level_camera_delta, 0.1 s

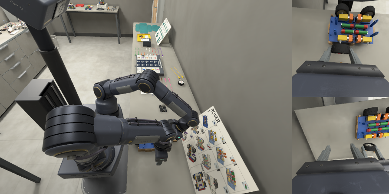R 86 661 255, 0 100 0, -3 0 100, 66. L 150 765 411, -54 84 -4, -3 2 100, 56. Base. Camera 853, 3 71 70, 100 -4 0

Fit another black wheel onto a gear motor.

R500500500500500500500 L498530496502498503490 B500500500
